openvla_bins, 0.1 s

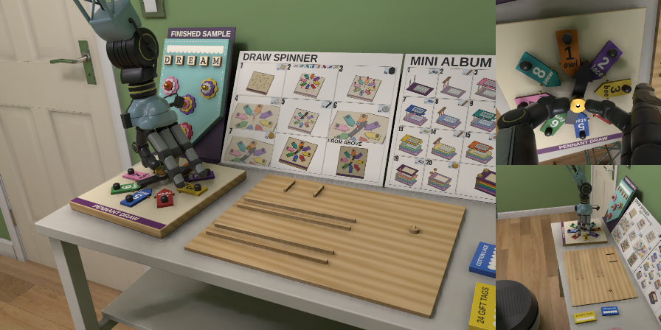R -197 12 1100, 16 93 33, 70 13 -70, 22, tips 0 -25 158, 30 107 171, 0 20 160, -30 105 171. Camera 495, -8 -91 -40

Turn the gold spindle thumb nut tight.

129 128 127 132 167 146 12 128 128 128 128 128 128 128 128 128 128 128 128
